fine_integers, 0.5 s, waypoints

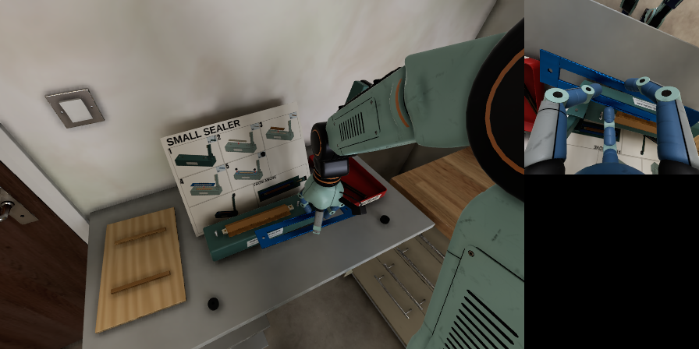R 355 -60 112, 0 -3 -100, 6 100 -3, 43, tips 0 -24 144, 29 13 146, -29 12 146. Base. Camera 50 186 635, 67 -21 -71, -30 -96 0
35488,-5980,11243,-937,-31394,519,4256,0,-2417,14374,2948,1289,14585,-2922,1175,14571,0,0,0

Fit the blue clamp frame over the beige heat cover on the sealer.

38710,3766,14811,-696,-31365,1018,2766,0,-2439,14430,1838,1070,14288,-1868,1028,14274,-5,-6,-1
